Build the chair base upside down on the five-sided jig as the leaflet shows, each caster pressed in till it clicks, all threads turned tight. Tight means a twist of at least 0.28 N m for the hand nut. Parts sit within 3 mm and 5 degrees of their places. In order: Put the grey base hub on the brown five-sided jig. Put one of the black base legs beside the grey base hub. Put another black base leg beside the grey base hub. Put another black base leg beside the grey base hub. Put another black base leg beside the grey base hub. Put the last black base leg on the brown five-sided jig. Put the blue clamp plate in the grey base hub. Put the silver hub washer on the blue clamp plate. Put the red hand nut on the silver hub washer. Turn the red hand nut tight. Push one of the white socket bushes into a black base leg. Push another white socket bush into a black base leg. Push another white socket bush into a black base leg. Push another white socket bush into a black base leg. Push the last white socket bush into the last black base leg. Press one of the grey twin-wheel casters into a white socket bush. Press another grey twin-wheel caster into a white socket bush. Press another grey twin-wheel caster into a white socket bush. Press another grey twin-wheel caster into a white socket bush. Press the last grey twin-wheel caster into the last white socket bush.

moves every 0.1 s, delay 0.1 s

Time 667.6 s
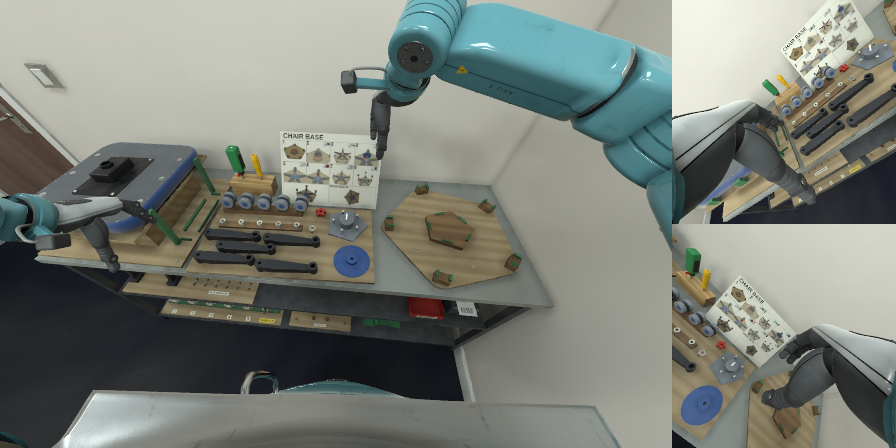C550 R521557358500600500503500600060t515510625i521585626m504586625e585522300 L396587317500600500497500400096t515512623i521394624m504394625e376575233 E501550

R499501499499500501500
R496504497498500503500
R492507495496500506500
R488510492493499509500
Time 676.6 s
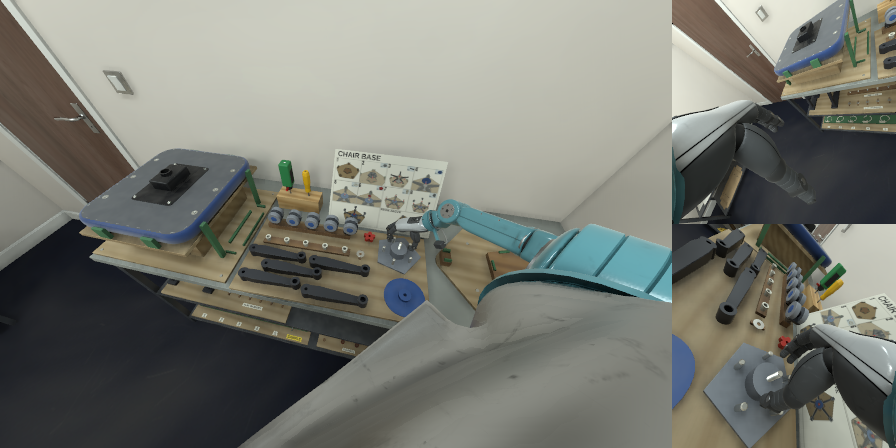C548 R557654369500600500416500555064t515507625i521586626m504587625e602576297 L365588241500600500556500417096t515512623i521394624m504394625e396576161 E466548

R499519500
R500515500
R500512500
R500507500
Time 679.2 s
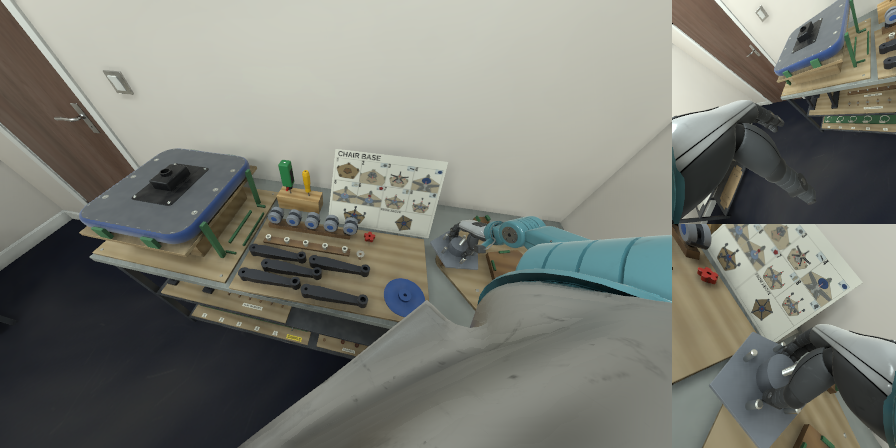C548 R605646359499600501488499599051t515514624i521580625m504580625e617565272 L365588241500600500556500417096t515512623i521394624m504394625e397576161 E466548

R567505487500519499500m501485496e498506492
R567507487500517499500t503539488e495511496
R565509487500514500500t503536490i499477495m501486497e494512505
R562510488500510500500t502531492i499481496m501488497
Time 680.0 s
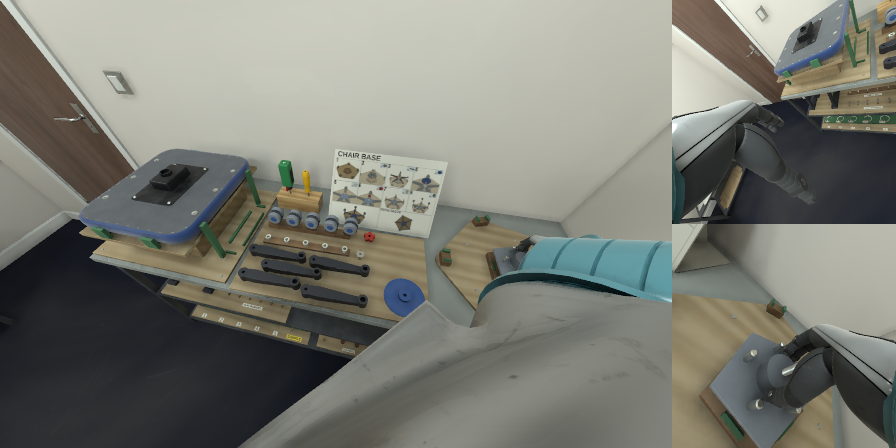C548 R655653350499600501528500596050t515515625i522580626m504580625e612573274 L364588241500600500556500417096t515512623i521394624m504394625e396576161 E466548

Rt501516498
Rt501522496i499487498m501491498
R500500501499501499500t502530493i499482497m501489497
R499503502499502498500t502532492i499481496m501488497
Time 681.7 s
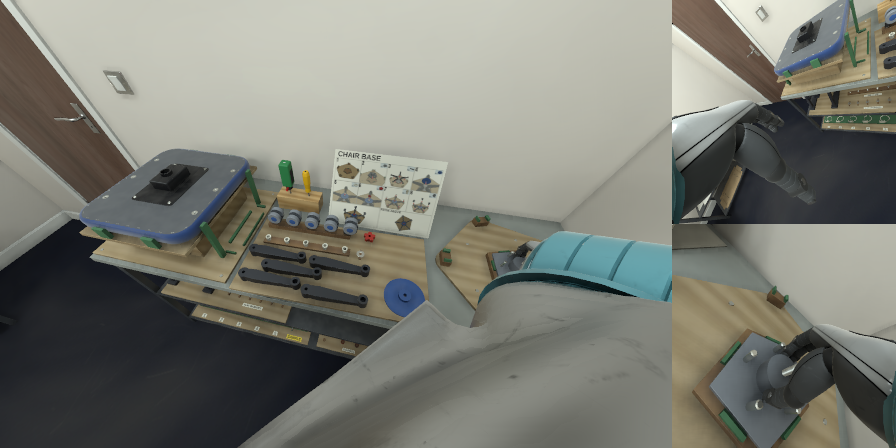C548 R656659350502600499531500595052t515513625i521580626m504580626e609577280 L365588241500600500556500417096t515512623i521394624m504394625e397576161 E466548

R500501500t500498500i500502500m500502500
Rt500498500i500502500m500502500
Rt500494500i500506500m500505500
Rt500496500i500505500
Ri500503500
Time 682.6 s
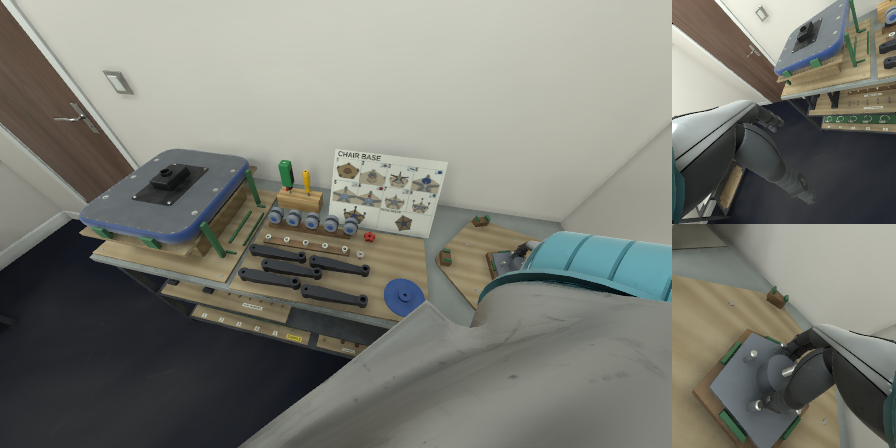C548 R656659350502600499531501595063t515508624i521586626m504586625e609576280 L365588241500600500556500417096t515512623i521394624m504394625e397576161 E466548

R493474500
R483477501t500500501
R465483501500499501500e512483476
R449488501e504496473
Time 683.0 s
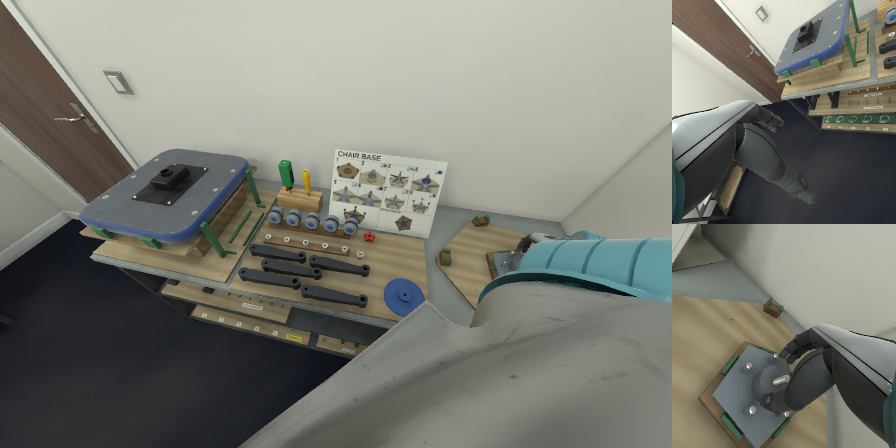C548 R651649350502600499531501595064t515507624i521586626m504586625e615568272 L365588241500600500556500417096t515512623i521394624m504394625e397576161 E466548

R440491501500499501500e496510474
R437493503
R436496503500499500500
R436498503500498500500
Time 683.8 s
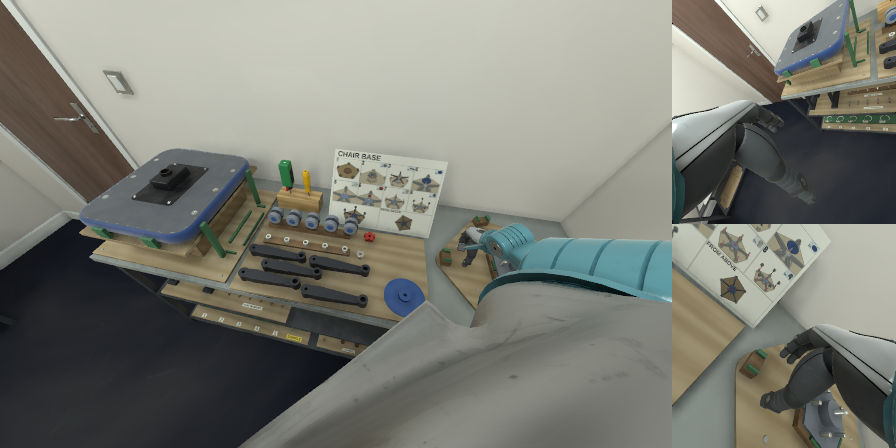C548 R599645352502600499528500596063t515508625i521586626m504586625e607581259 L365588241500600500556500417096t515512623i521394624m504394625e397576161 E466548

R436502502
R436502502e477522514
R436503502500499501500e474522515
R437503502500498501500
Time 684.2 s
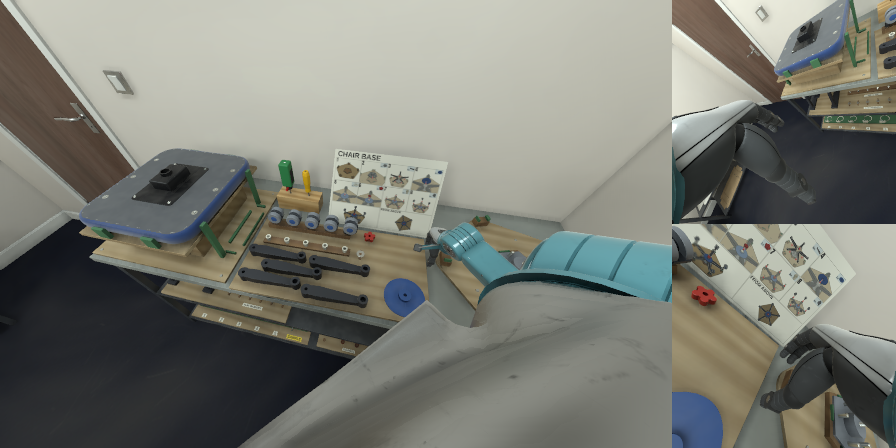C548 R575646353502600499527500596063t515508625i521586626m504586625e597592262 L365588241500600500556500417096t515512623i521394624m504394625e396576161 E466548

R436503502
R436503502500498500500
R436504502
R437504502500499501500
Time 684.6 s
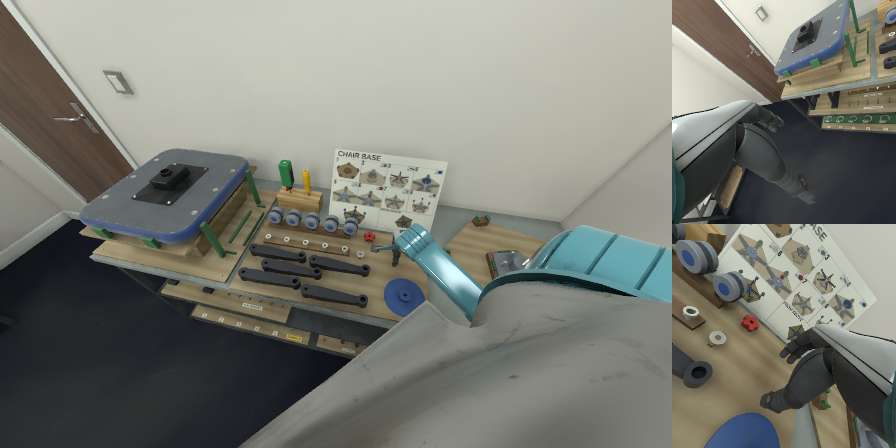C548 R544647354502600500524500597063t515508625i521586626m504586625e582601269 L365588241500600500556500417096t515512623i521394624m504394625e397576161 E466548

R436504502500499501500
R436505502e456509517
R437505502500498501500e460505520
R441504502e465501522
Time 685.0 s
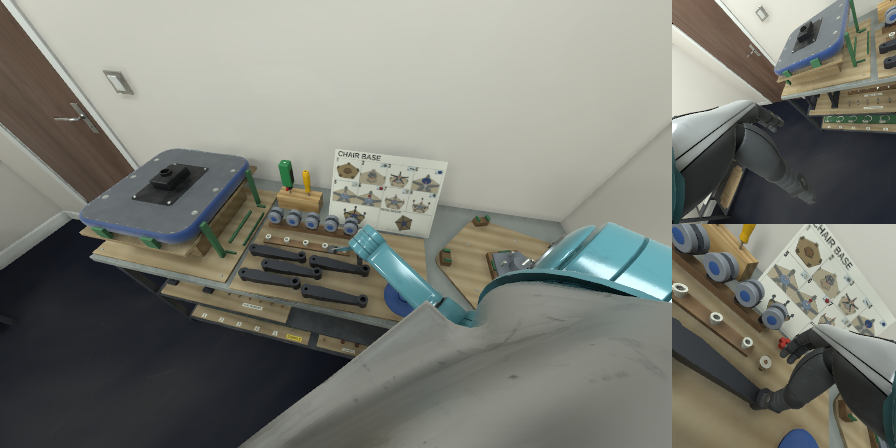C548 R517649355501600500523500597063t515508625i521586626m504586625e563607276 L365588241500600500556500417096t515512623i521394624m504394625e397576161 E466548

R452503501e473498521
R465502501500499500500e483496519
R482502500e493497512
R495501500
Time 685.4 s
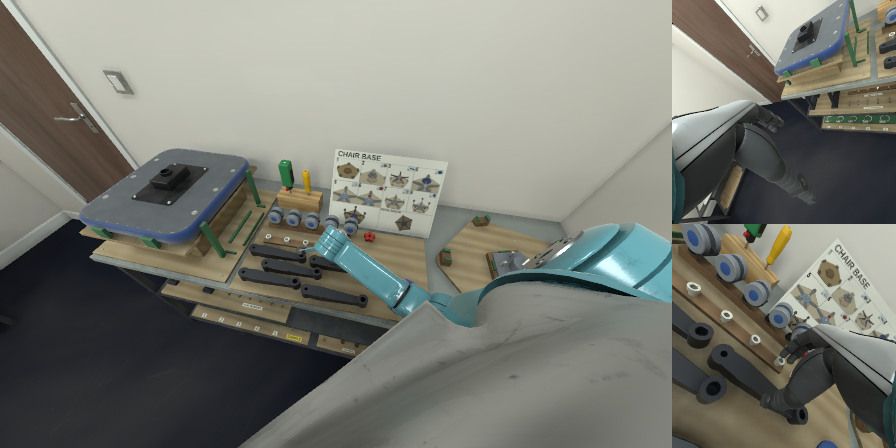C548 R500650355501600500522500598063t515508625i521586626m504586625e551607285 L365588241500600500556500417096t515512623i521394624m504394625e397576161 E466548

hold
hold
hold
hold
R500509499t500504500i500495500m500495500
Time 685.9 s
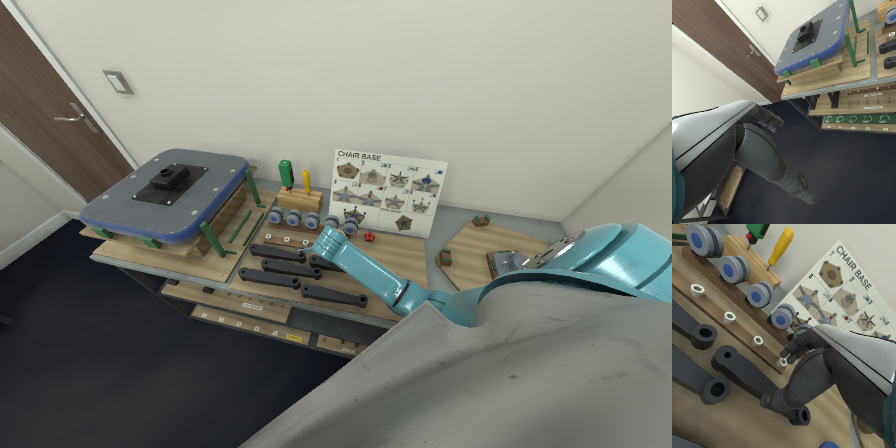C548 R498650355501600500521500598063t515508625i521586626m504586625e551606286 L365588241500600500556500417096t515512623i521394624m504394625e397576161 E466548

R500518498500500501500t500510500i500490500
R500522498m500495500
R500522499t500503500i500495500m500495500
R500524499t500503500i500498500m500495500
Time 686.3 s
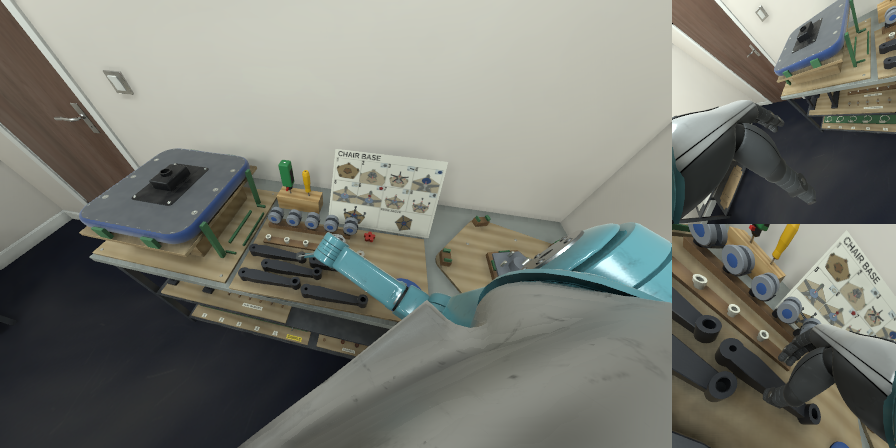C548 R498657355500600499521501598048t515516625i521577626m504581626e551607285 L365588241500600500556500417096t515512623i521394624m504394625e397576161 E466548

R500524499t500504499i500496499m500498499e501499504
R500516500t501516497i500489498m500496499e503498505
Rt500501500i500499500m500499500
Ri500504501
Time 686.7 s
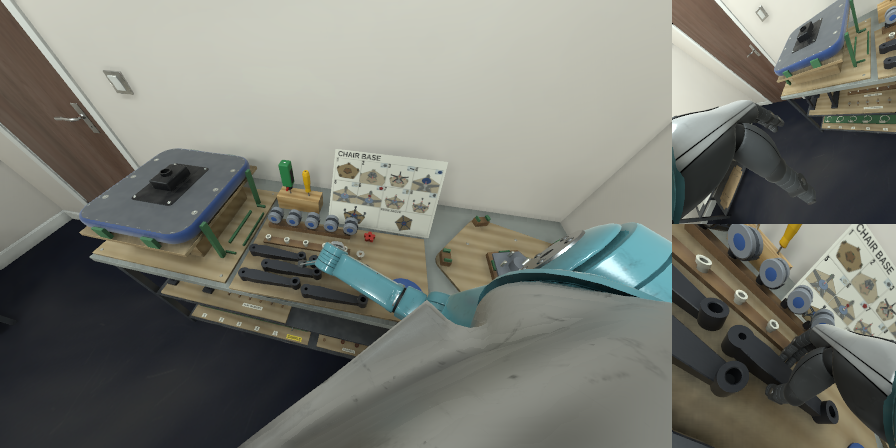C548 R498665355500600500521500598034t515524623i521570625m504576625e551607285 L365588241500600500556500417096t515512623i521394624m504394625e397576161 E466548

Rt500493501
Rt500501500i500497500m500497500
Rt500509500i500489500m500492500
Rt500511500i500488500m500488500
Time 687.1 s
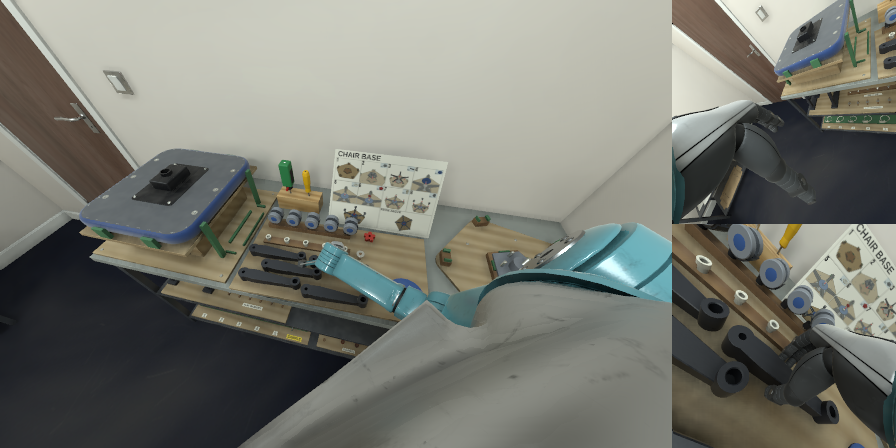C548 R498665355500600500521500598039t515520624i521573626m504575625e551607286 L365588241500600500556500417096t515512623i521394624m504394625e397576161 E466548

Rt500505500i500494500m500493500
Rt500499500i500500499m500495500
Rt501511498i500491498m500498499
Rt502521494i499485496m500495498
Rt503530490i499480494m501493497
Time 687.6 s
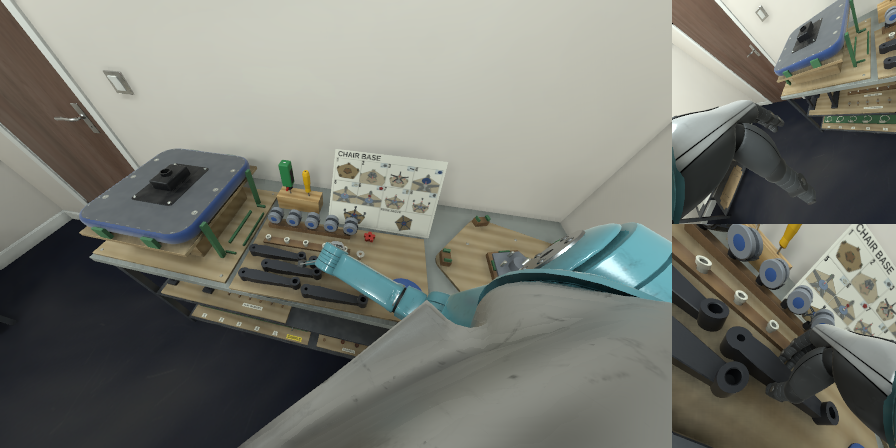C548 R498665355500600500521500598030t515523625i521568626m504567626e551607286 L365588241500600500556500417096t515512623i521394624m504394625e397576161 E466548

R501499500
R504491500500501500500m501492497
R510481499i499480493
R527475496500503500500
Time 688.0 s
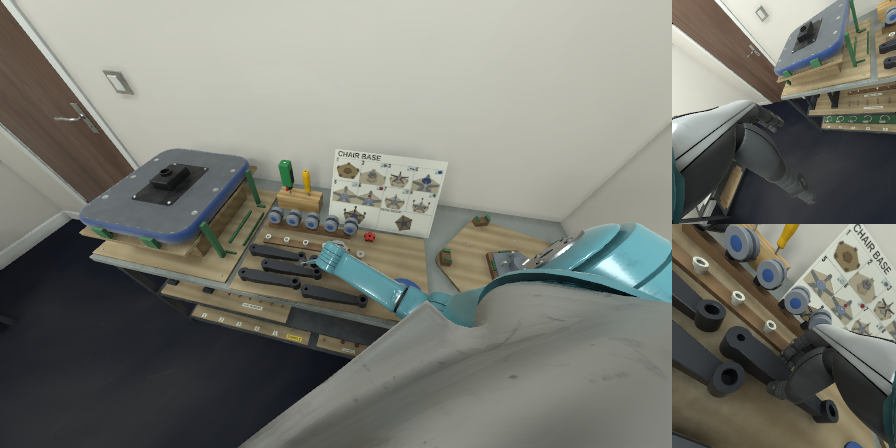C548 R499663355500600500522500598026t515525624i522567626m505567625e552607285 L365588241500600500556500417096t515512623i521394624m504394625e397576161 E466548

R544473493500504500500
R556475491500506500500
R561477490500506499500e549491485
R563480490500506499500e550487484
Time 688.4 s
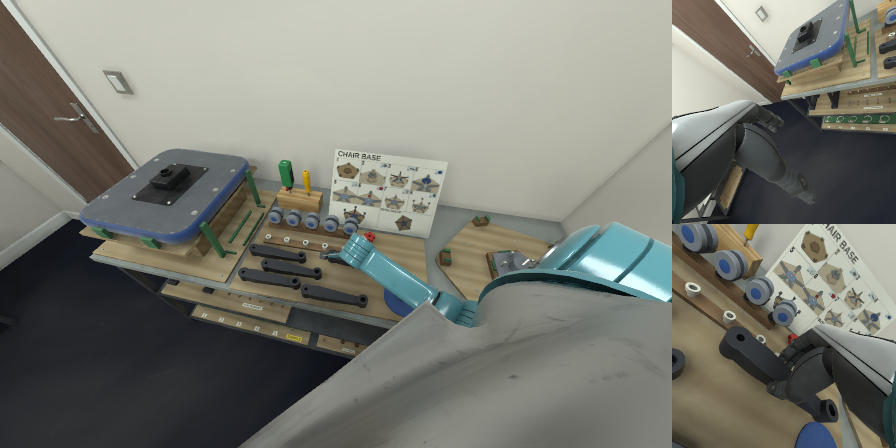C548 R518652351499600500529501596026t515525625i522567626m505567625e565606281 L365588241500600500556500417096t515512623i521394624m504394625e397576161 E466548

R564482490500507500500e549483481
R565483489500507500500
R565484489500507499500
R565486490500507499500
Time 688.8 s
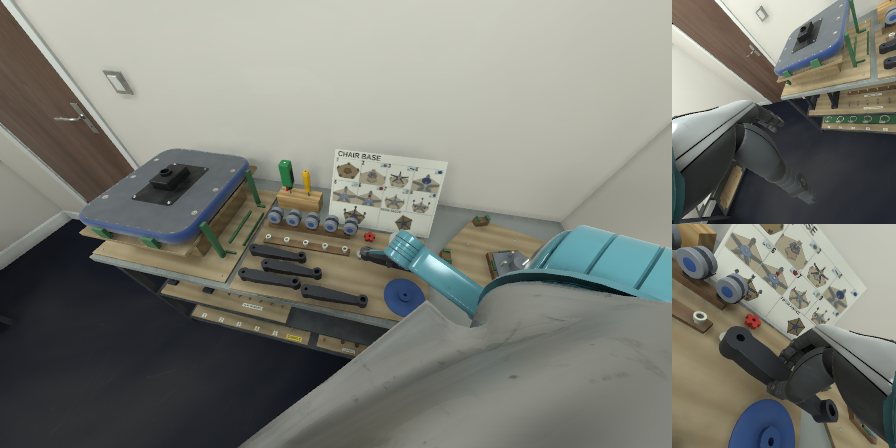C548 R546644347499600500537500593026t515525624i522567626m505567625e586599272 L365588241500600500556500417096t515512623i521394624m504394625e397576161 E466548

R565487490500507500500
R565487490500506500500
R566488489500506499500
R566490489500507499500e523470473
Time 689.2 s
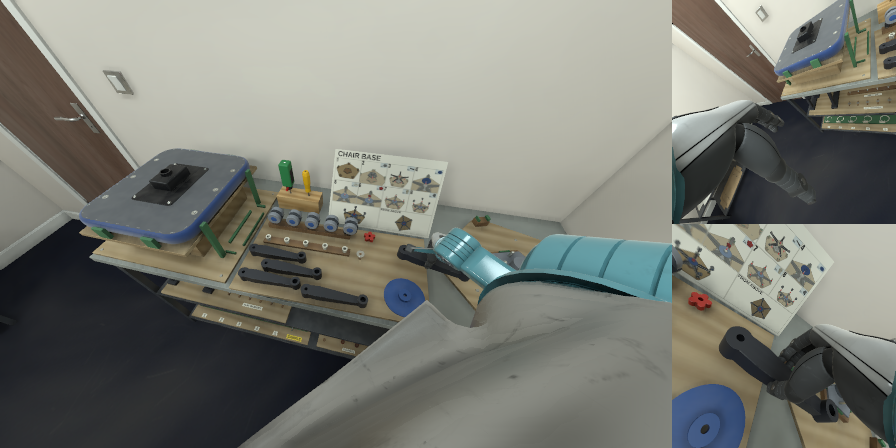C548 R573639342499600500546501589026t515525624i522567626m505567625e602587260 L365588241500600500556500417096t515512623i521394624m504394625e397576161 E466548

R566491489500508499500
R566491490500507499500e511478475
R566492490500507500500e497494474
R567493490500507500500e486509476
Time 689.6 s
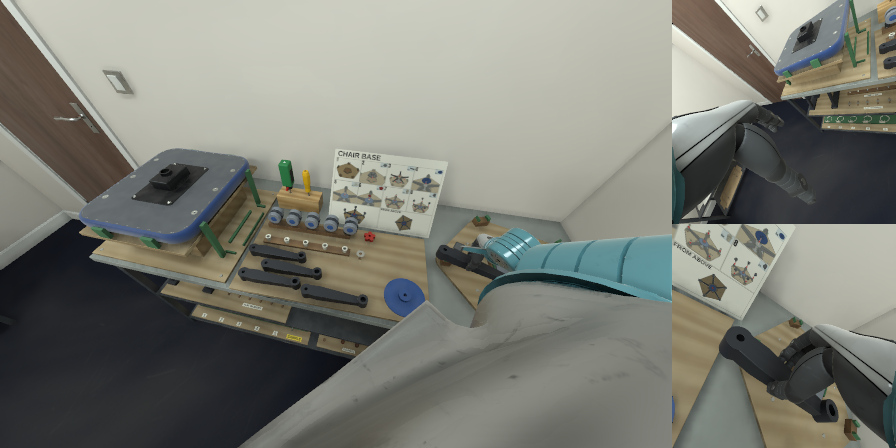C548 R601635338499600500555501584026t515525624i522567626m505567625e609575249 L365588241500600500556500417096t515512623i521394624m504394625e396576161 E466548

R567495489500507499500e488508484
R566497488500507499500e494504493
R566498489500507499500t504527491m500491497e502497499
R567500489500507499500e503499505
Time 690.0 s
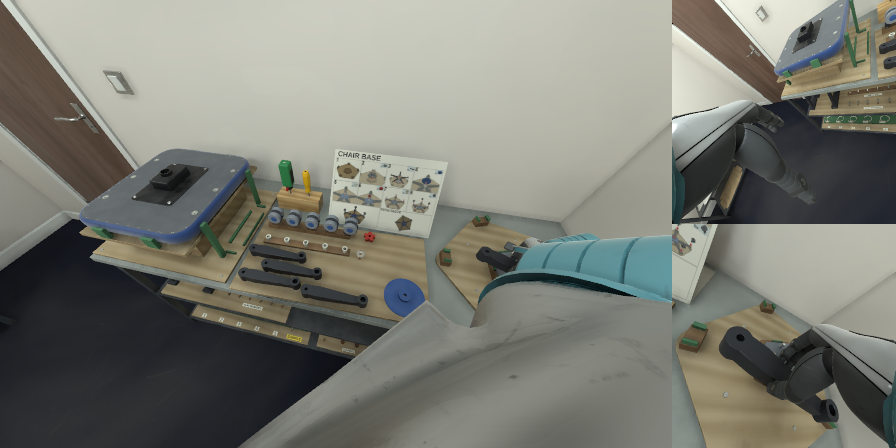C548 R626634334499600500562501578026t515525624i522567626m505567625e606578242 L365588241500600500556500417096t515512623i521394624m504394625e397576161 E466548

R567502489500507499500e504500511
R565507489500507500500
R564512490500506499500
R559519491500506499500
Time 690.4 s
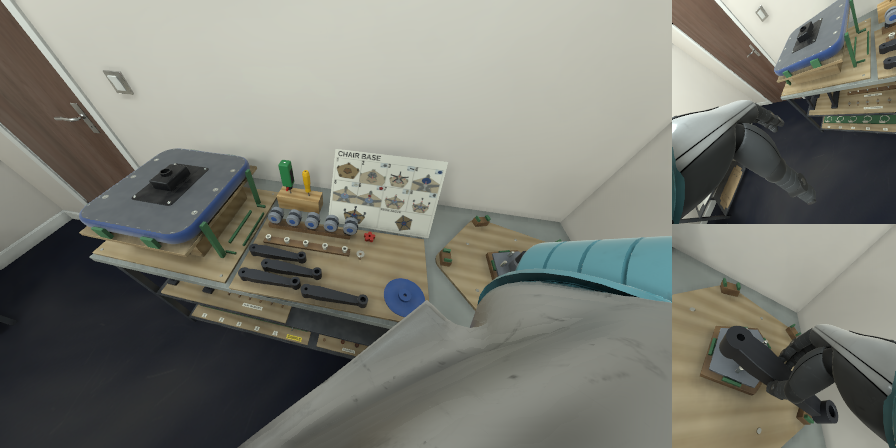C548 R658636328498600500570501571026t515525625i522567626m505567625e608576246 L365588241500600500556500417096t515512623i521394624m504394625e397576161 E466548

R551527492500506499500
R534530495
R518528498500502499500
R507517500
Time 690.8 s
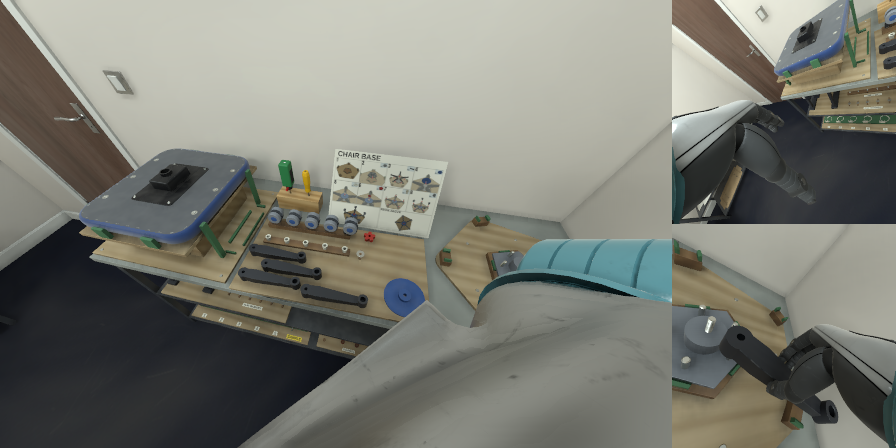C548 R676647325499600500575501566026t515525625i522567626m505567625e611575259 L364588241500600500556500417096t515512623i521394624m504394625e396576161 E466548

hold
hold
hold
R500502501499501499500
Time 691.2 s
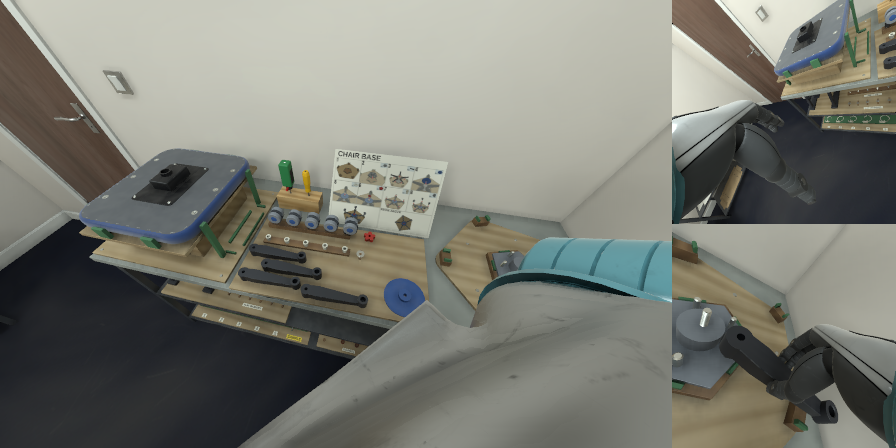C548 R678650325499600500575500566026t516525625i522567626m505567625e611577263 L365588241500600500556500417096t515512623i521394624m504394625e397576161 E466548

R500504502499501498500
R500504502
R500506501
R500511501
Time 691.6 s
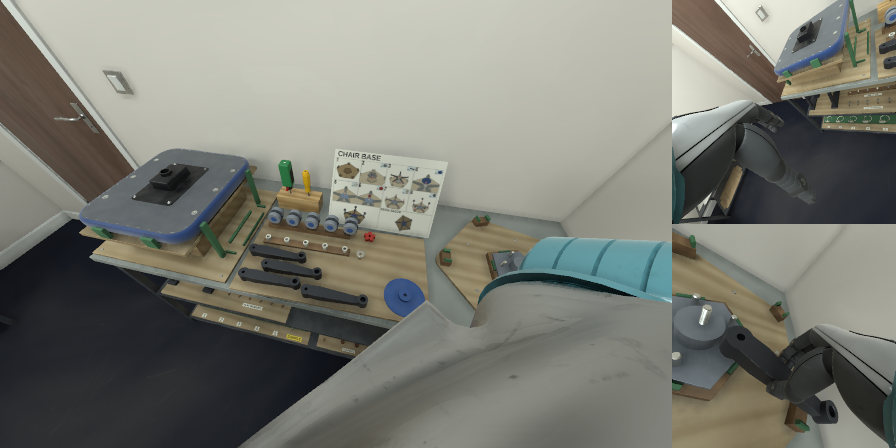C548 R678652325501600499576500565026t516525625i522567626m505567625e610577264 L365588241500600500556500417096t515512623i521394624m504394625e397576161 E466548

R500516500
R500517500
R500515500
R500508500
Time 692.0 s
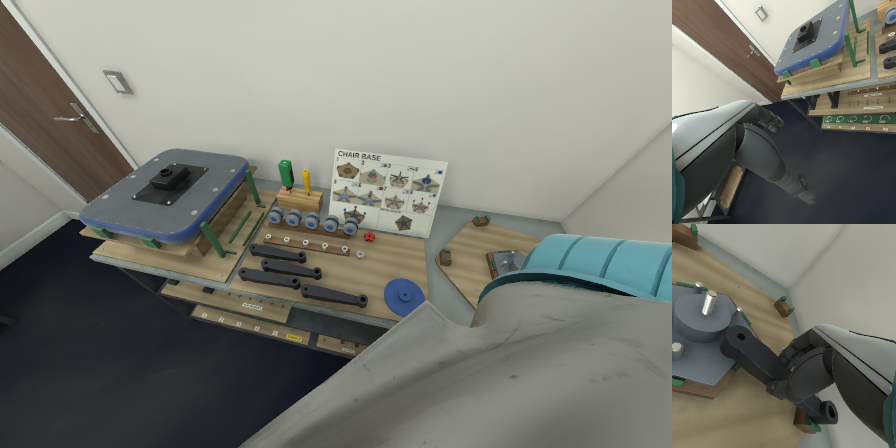C548 R678657326501600499576500565026t516525625i522567626m505567626e609579269 L365588241500600500556500417096t515512623i521394624m504394625e396576161 E466548

hold
R500501499
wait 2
Rt503521494i499485496m500493497
Rt501507499i499495499m500498499
Rt500499500i500501500m500501500
Rt500499500i500501500m500501500
Rt500498500i500502500m500502500
R500501500t500498500i500502500m500502500
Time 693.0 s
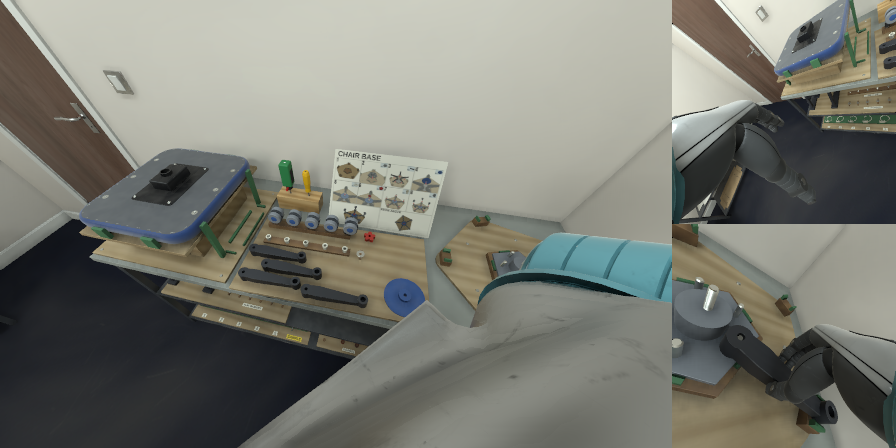C548 R678660326501600499576500565030t516523625i522569626m505568626e608579271 L365588241500600500556500417096t515512623i521394624m504394625e397576161 E466548

Rt500495500i500506500m500506500
Rt500495500i500507499m500507500
Ri499505499m500505499
Rm500502500
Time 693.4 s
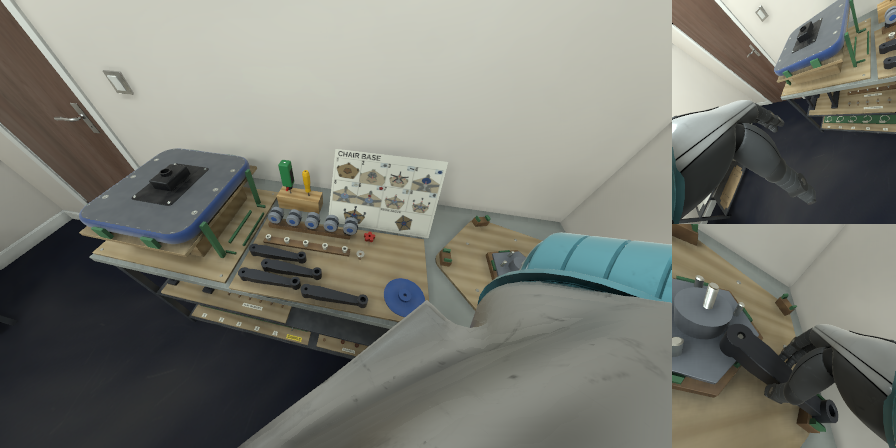C548 R678660325501600499576500565039t516519625i522574626m505574626e608580271 L365588241500600500556500417096t515512623i521394624m504394625e397576161 E466548

R500498501i499500500
R499487501t499500499
R496476503
R487468511500499500500
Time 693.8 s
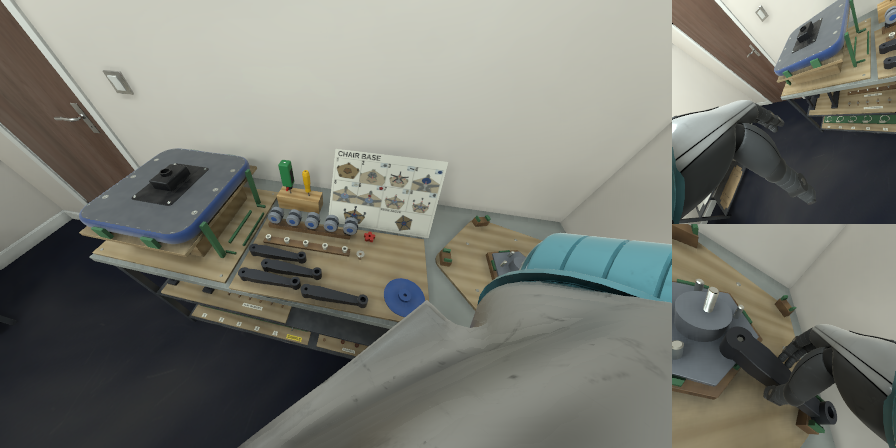C548 R678658326501600499576500565043t516518625i521576625m505576626e609579269 L365588241500600500556500417096t515512623i521394624m504394625e397576161 E466548

R476467522500498500500
R463471529500497501500
R454477533500495501500
R447482532500495500500
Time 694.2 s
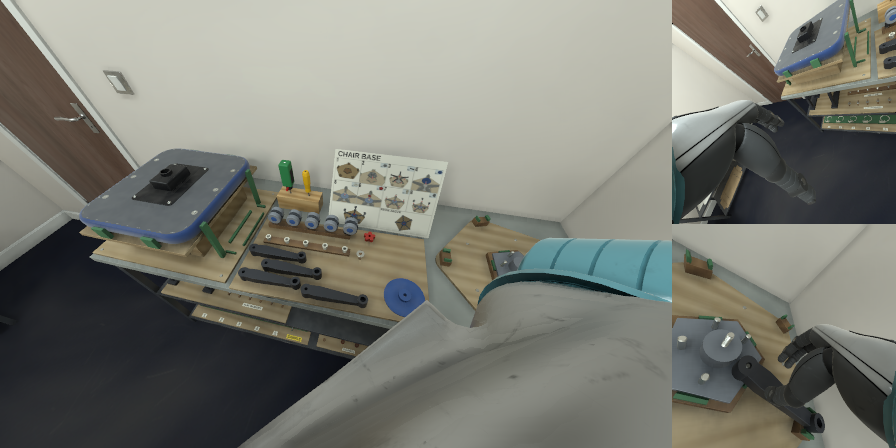C548 R668645334501600499574500567043t515518624i521576625m505576626e610577260 L365588241500600500556500417096t515512623i521394624m504394625e397576161 E466548

R444486529500495500500
R441489525500494501500
R439492522500494501500
R439494518500494501500
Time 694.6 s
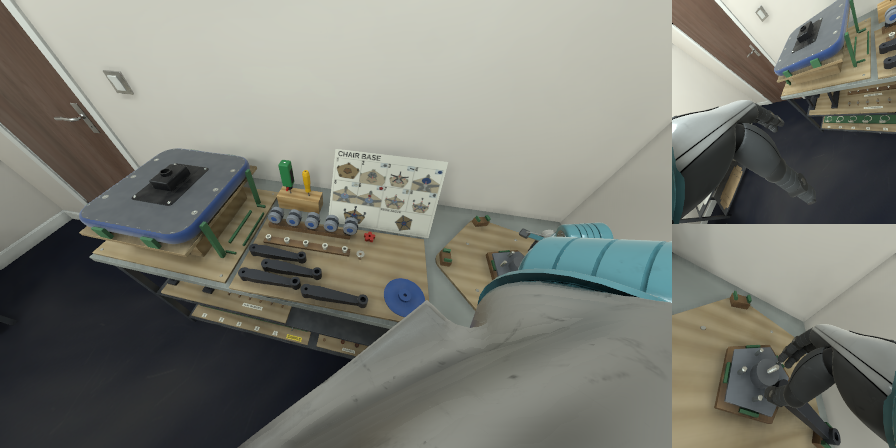C548 R648639345501600499570500572043t515518624i521576625m505576626e607581259 L365588241500600500556500417096t515512623i521394624m504394625e397576161 E466548

R438495515500494501500
R437496513500494501500
R437498511500494500500e490511508
R437499510500494500500
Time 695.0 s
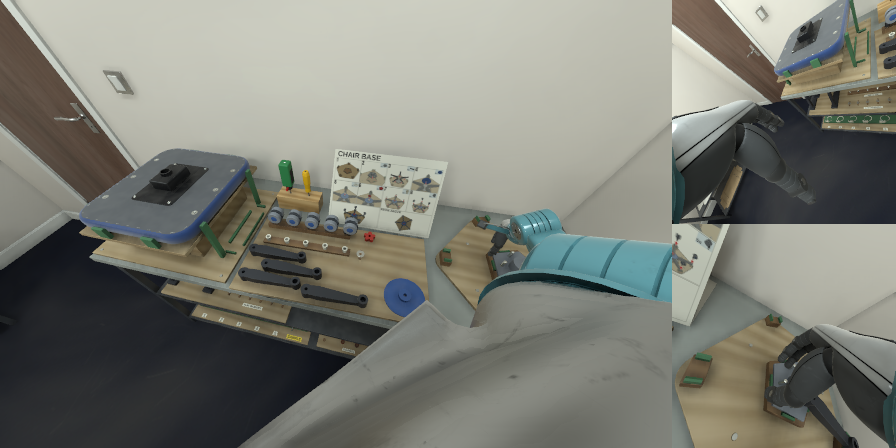C548 R618636353501600499563500578043t515518624i521576625m505576626e602587260 L365588241500600500556500417096t515512623i521394624m504394625e397576161 E466548

R436499509500494501500
R436500508500495501500
R436501508500494501500
R436502508500494501500
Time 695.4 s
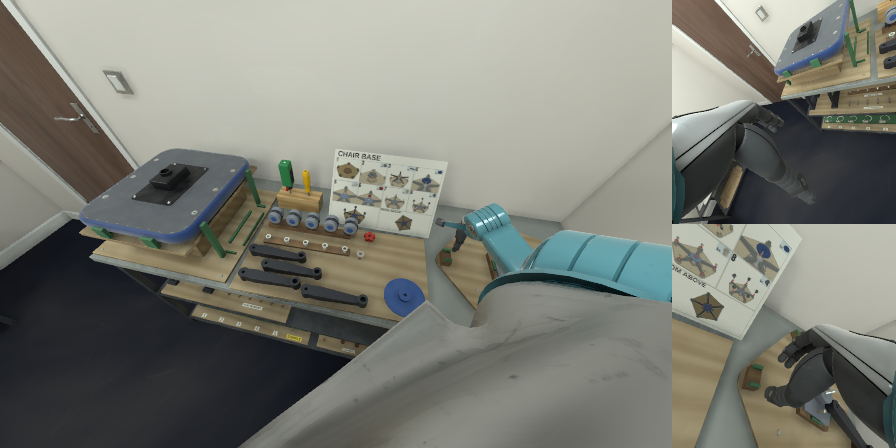C548 R591635357501600500556500583043t515518624i521576625m505576626e596592265 L365588241500600500556500417096t515512623i521394624m504394625e396576161 E466548

R437502507499494501500e479513522
R436503507499494500500e476512523
R436503507500494500500e472512523
R436504507500495501500
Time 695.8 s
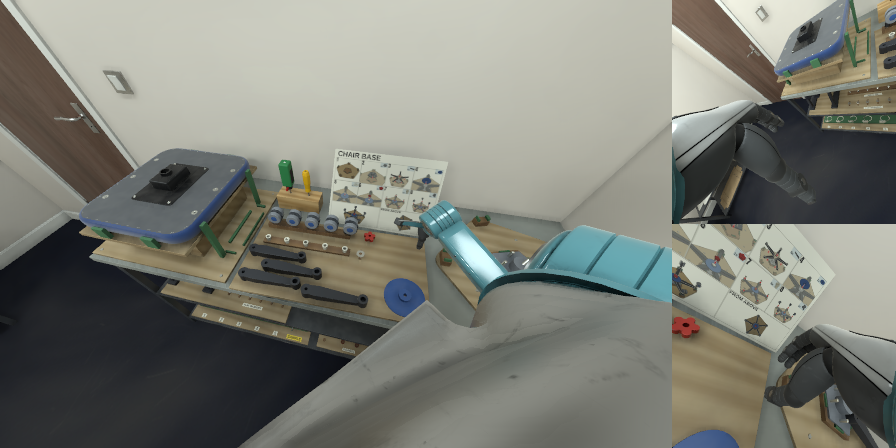C548 R568636359501600499550500587043t515518624i521576625m505576626e587598275 L365588241500600500556500417096t515512623i521394624m504394625e396575161 E466548

R437504506500495501500
R437505506500494501500
R436505505500494500500
R436505504500494500500
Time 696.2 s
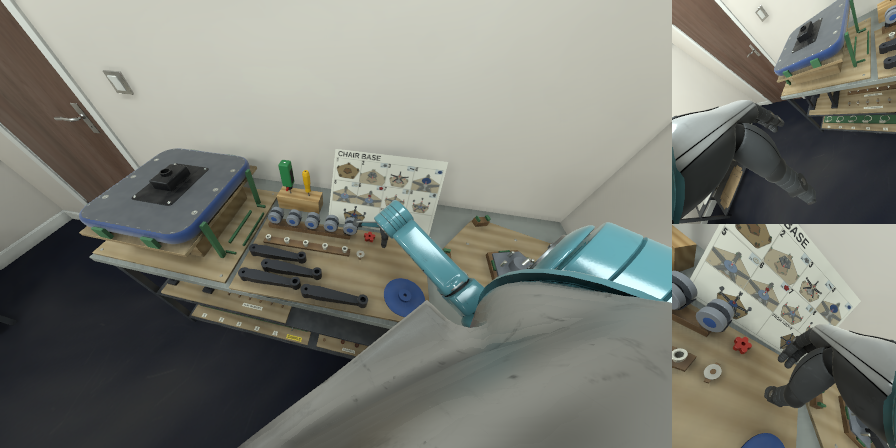C548 R537638363501600500542500591043t515518624i521576625m505576626e571603283 L365588241500600500556500417096t515512623i521394624m504394625e397576161 E466548

R436506503500494501500
R436507501500494501500
R436507498500495501500e460497514
R436507495500495501500e466493518
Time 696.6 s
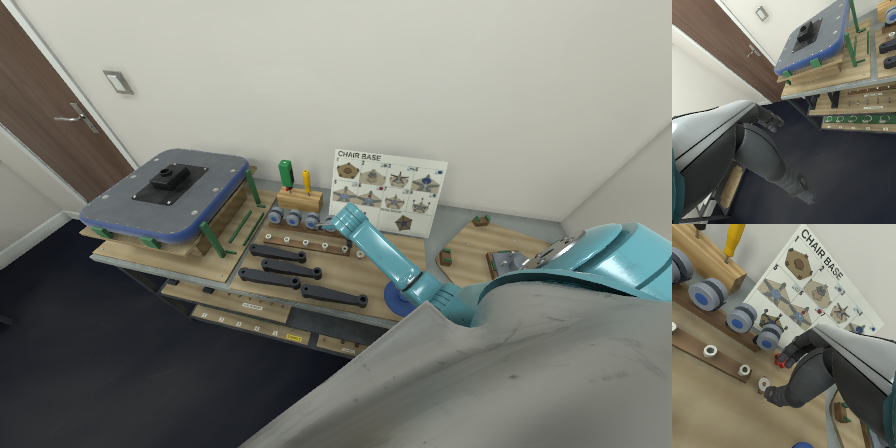C548 R510641364501600499534500594043t515518624i521576625m505576626e553605290 L365588241500600500556500417096t515512623i521394624m504394625e397576161 E466548

R437507492500494501500e471489523
R437508488500494501500e472486525
R440509485500495500500e468485520
R442511481500496500500e462488507
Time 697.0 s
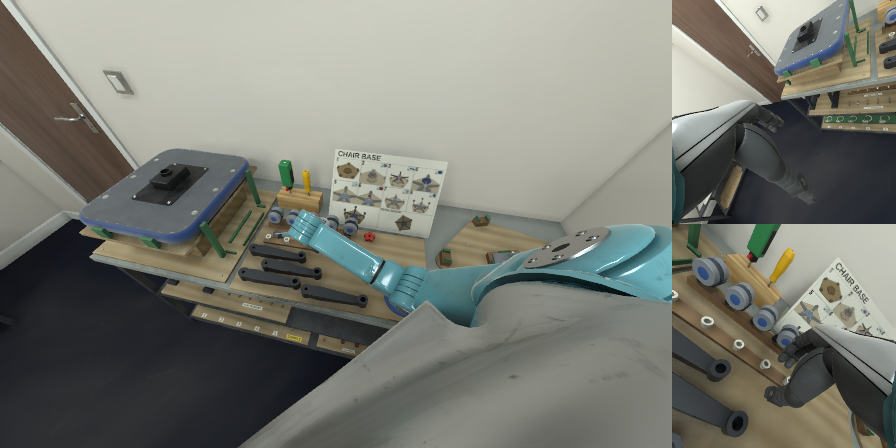C548 R482644361501600499526500597043t515518624i521576625m505576626e539601299 L365588241500600500556500417096t515512623i521394624m504394625e397576161 E466548

R445511479500496501500
R457511481500496501500
R471510486500497501500
R486507492
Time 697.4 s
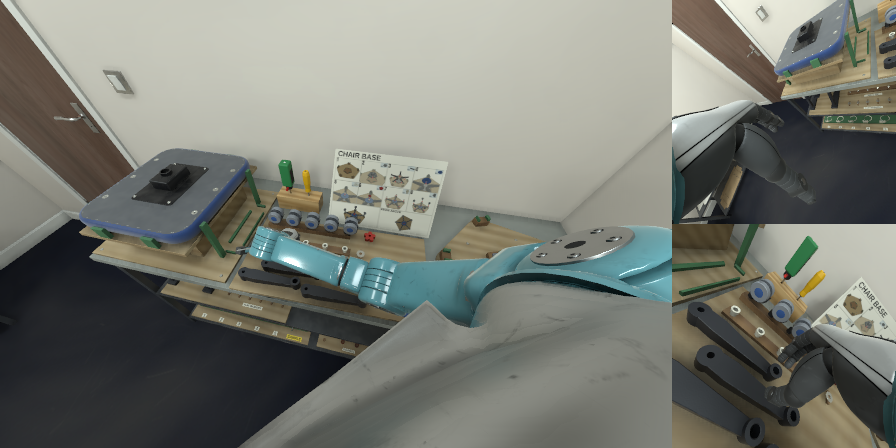C548 R462648354501600500521500598043t515518624i521576625m505576626e523596299 L365588241500600500556500417096t515512623i521394624m504394625e397575161 E466548

hold
hold
hold
hold
R501509501t500502501i500497500m500497500
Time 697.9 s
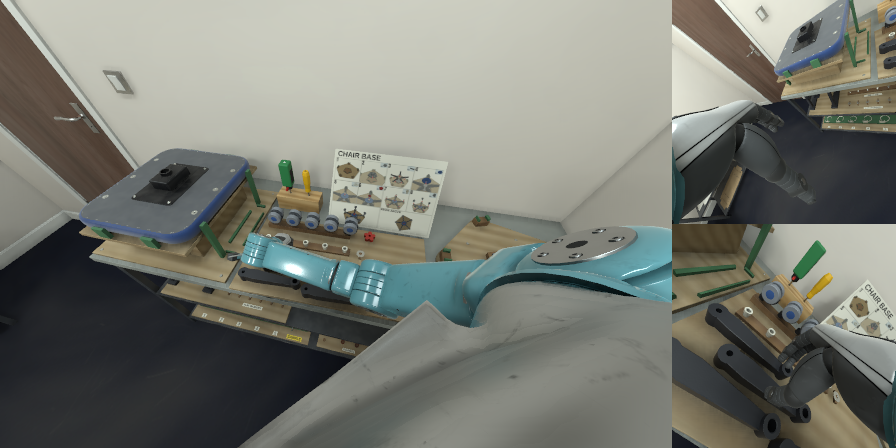C548 R457650351500600500519500598043t515518624i521576625m505576626e520595298 L365588241500600500556500417096t515512623i521394624m504394625e396575161 E466548

R501518502t501505500m500498499
R501522501t502518497i500488498m500493498
R500520500t500503500i500498500m500499500e495496502
R500518500t499497500i500501500e496494505
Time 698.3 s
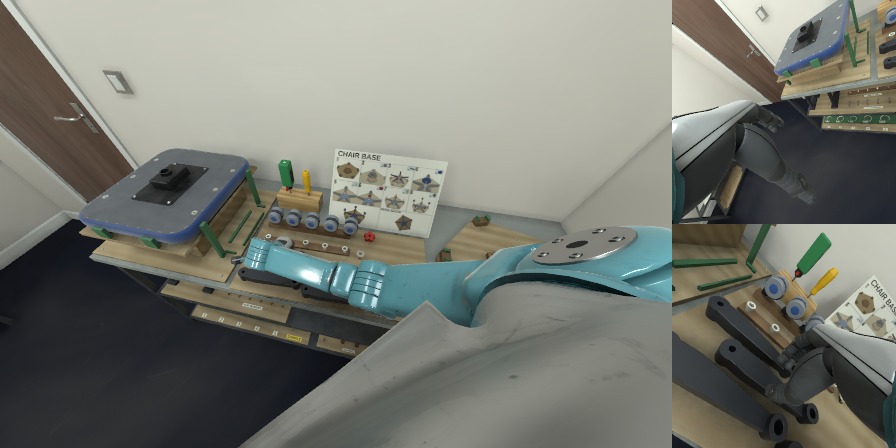C548 R457656351500600500519500598033t516524624i521571625m505573625e518595297 L365588241500600500556500417096t515512623i521394624m504394625e396576161 E466548

R500516501e496495504
R500514500e495498502
R500511499e496498501
R500507500e498498501
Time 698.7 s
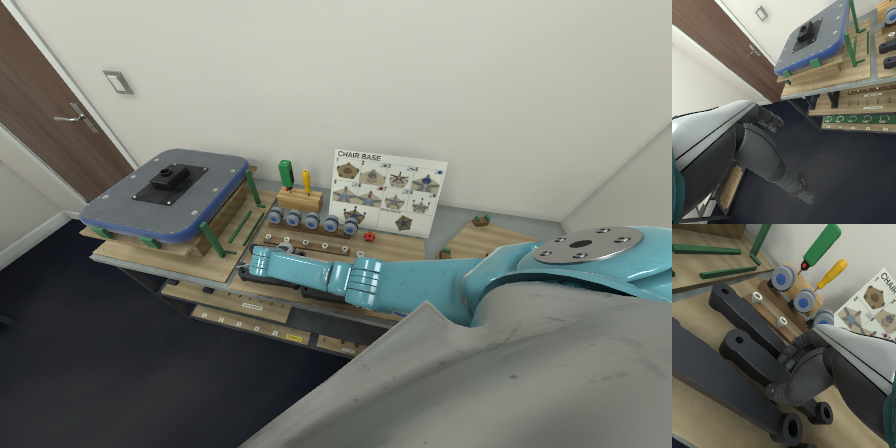C548 R457663352500600500520500598035t515522624i521572625m505573625e516594299 L365588241500600500556500417096t515512623i521394624m504394625e397576161 E466548

R500503500500500500500t500500501
hold
Rm499500500
Rt500503500i500498500m500497500
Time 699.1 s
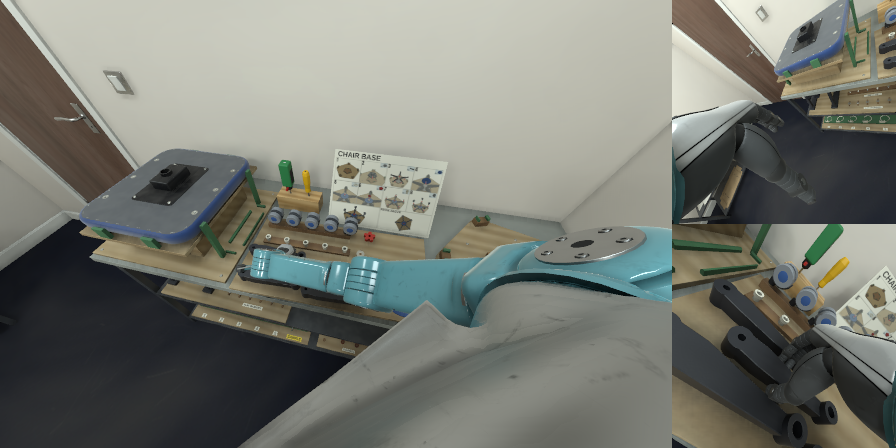C548 R457665352500600500520500598036t515521624i521572625m504573625e516593299 L365588241500600500556500417096t515512623i521394624m504394625e397576161 E466548

Rt500506500i500496500m500495500
Rt500506500i500496500
Rt500506500i500496500m500495500
Rt501505499i500498500m500499500
Rt501515496i500491498m500496498
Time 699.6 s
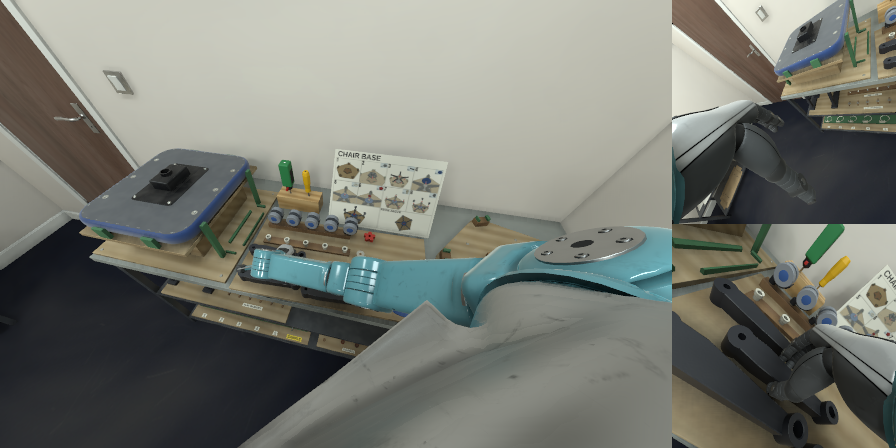C548 R457665351500600500520500598029t515524625i521569625m504569626e516593299 L365588241500600500556500417096t515512623i521394624m504394625e397576161 E466548

Rt502525492i500486496m500493497
Rt502526491i499484495m500491497
R500498500t503526491i499482495m500490497
R500489500
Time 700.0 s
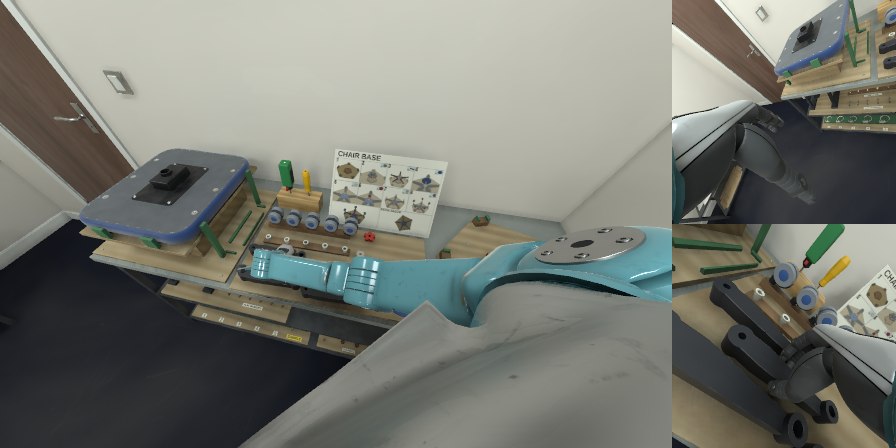C548 R457665351500600500520500598027t515527624i521569625m504568625e516593299 L365588241500600500556500417096t515512623i521394624m504394625e397576161 E466548

R501479500
R504473500500497500500
R510473500500493500500
R524476500500484500500
